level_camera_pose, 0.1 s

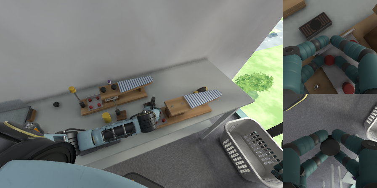R 454 472 40, 0 100 -1, 78 1 62, 4, tips 19 -10 130, 19 10 130, -19 14 130, -19 -11 130. L 62 612 359, 19 74 65, 96 0 -27, 1, tips 19 8 130, 19 -9 130, -19 -16 131, -19 15 131. Base. Head 23 52. Camera 1470, 0 79 62, 100 0 0
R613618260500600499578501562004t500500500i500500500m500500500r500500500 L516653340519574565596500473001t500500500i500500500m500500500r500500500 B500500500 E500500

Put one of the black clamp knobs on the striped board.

R613618260500600499578501562000t499503499i501489495m501499500r500507497 L515651340519574565596500473025t500513501i500488501m500497500r500505500
